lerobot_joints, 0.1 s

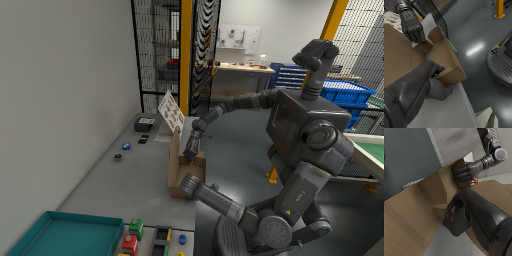R joints 60 40 -81 92 86 -38 -70, 496 -81 849, 46 9 -88, -18 98 0, 0, tips 18 36 106, 19 50 108, 7 45 63, -10 43 56, -22 42 51. L joints 33 29 -32 85 72 -82 -63, 449 155 818, 0 1 -100, -3 100 1, 11, tips 15 -38 122, 21 -62 125, 4 -65 125, -13 -64 122, -27 -64 110. Torso joints 341. Base. Camera 451 715 1523, 3 -87 -49, -100 -6 5
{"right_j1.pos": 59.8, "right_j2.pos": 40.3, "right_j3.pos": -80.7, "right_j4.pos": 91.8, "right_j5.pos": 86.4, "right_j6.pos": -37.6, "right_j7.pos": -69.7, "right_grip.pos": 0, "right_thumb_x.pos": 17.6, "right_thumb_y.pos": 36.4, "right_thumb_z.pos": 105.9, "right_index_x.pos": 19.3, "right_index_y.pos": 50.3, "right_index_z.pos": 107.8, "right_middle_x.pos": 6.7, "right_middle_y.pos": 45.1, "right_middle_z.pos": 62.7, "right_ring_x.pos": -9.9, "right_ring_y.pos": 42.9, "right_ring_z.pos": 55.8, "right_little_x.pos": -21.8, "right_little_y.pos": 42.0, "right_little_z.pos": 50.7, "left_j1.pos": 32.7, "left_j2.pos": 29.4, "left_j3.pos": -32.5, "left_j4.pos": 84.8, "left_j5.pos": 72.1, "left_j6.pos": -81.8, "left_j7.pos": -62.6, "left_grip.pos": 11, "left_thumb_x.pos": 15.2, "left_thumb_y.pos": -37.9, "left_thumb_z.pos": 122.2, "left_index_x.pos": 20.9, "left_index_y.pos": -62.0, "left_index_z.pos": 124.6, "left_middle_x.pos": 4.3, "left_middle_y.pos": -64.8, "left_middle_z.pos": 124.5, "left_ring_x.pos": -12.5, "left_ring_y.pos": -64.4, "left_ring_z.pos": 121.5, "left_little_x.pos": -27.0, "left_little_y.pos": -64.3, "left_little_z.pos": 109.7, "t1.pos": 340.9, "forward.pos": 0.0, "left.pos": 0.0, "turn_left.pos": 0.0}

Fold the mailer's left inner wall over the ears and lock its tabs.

{"right_j1.pos": 59.8, "right_j2.pos": 40.3, "right_j3.pos": -80.7, "right_j4.pos": 91.7, "right_j5.pos": 86.3, "right_j6.pos": -37.5, "right_j7.pos": -69.7, "right_grip.pos": 1, "right_thumb_x.pos": 18.7, "right_thumb_y.pos": 51.4, "right_thumb_z.pos": 95.9, "right_index_x.pos": 22.4, "right_index_y.pos": 38.0, "right_index_z.pos": 99.5, "right_middle_x.pos": 6.7, "right_middle_y.pos": 44.3, "right_middle_z.pos": 63.3, "right_ring_x.pos": -10.0, "right_ring_y.pos": 43.2, "right_ring_z.pos": 55.7, "right_little_x.pos": -21.0, "right_little_y.pos": 41.1, "right_little_z.pos": 51.3, "left_j1.pos": 33.1, "left_j2.pos": 29.1, "left_j3.pos": -32.9, "left_j4.pos": 84.1, "left_j5.pos": 71.9, "left_j6.pos": -82.0, "left_j7.pos": -63.2, "left_grip.pos": 0, "left_thumb_x.pos": 19.7, "left_thumb_y.pos": -69.4, "left_thumb_z.pos": 105.5, "left_index_x.pos": 19.9, "left_index_y.pos": -44.0, "left_index_z.pos": 116.8, "left_middle_x.pos": 4.3, "left_middle_y.pos": -56.1, "left_middle_z.pos": 120.9, "left_ring_x.pos": -11.8, "left_ring_y.pos": -58.5, "left_ring_z.pos": 119.5, "left_little_x.pos": -27.0, "left_little_y.pos": -64.3, "left_little_z.pos": 109.7, "t1.pos": 340.8, "forward.pos": 0.0, "left.pos": 0.0, "turn_left.pos": 0.0}
